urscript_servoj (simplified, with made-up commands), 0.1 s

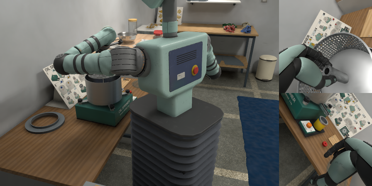R joints 0 44 18 112 103 -102 -5, 379 -381 911, 0 1 -100, 71 71 1, 33, tips 13 8 104, 12 71 105, 5 37 62. L joints 74 40 -51 118 96 -131 126, 463 60 1071, 0 0 -100, -100 0 0, 15, tips 12 -24 104, 19 -53 105, 5 -52 105. Torso joints 286. Base. Camera -625 789 1501, 66 -62 -43, -69 -73 -1
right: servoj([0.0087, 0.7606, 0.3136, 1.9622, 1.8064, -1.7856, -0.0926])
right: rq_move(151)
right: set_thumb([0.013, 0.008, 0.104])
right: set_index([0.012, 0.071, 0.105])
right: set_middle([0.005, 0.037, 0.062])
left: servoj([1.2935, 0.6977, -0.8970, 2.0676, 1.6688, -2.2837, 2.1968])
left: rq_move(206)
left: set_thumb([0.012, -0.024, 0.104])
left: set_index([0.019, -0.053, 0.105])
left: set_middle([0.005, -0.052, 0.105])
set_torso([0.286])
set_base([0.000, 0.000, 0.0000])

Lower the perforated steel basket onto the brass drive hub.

right: set_middle([0.005, 0.036, 0.062])
left: servoj([1.2785, 0.6967, -0.9079, 2.0898, 1.6281, -2.2845, 2.2062])
left: rq_move(254)
left: set_thumb([0.014, -0.042, 0.098])
left: set_index([0.018, -0.042, 0.101])
left: set_middle([0.005, -0.043, 0.102])
set_base([0.000, 0.000, 0.0001])
